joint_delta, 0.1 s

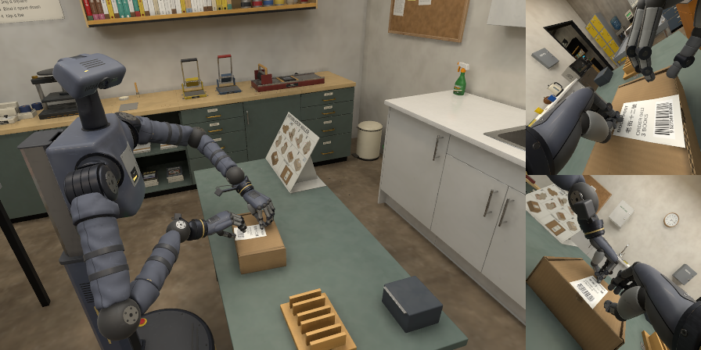R joints 9 45 -57 134 -31 -51 63, 426 -78 931, 56 18 -81, 73 34 59, 19, tips 15 30 124, 21 64 125, 4 64 125, -13 65 122, -28 67 110. L joints 62 35 -90 98 44 -21 22, 531 -20 894, 20 -30 -93, -49 80 -36, 0, tips 14 -50 116, 25 -47 124, 3 -47 123, -13 -51 122, -27 -53 109. Torso joints 748. Base. Camera 395 -1054 1664, 12 87 -47, 98 -17 -6

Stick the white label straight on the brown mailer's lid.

R422412499481324451541507t500496500i500504500m500504500r500504500l500504500 L495494489487507505497500t495510504i502494502m499496503l500500500 T499 B500500500
